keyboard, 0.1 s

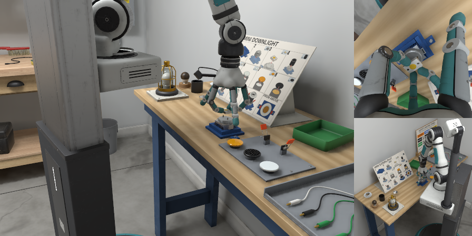R 163 337 939, 0 100 -1, 92 0 40, 23, tips 0 -21 132, 102 -33 138, 11 16 132, -10 16 132, -102 -33 139. Base. Camera 405, 0 36 93, 100 0 0

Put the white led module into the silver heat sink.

> f2 x15 ring -1 -1 0
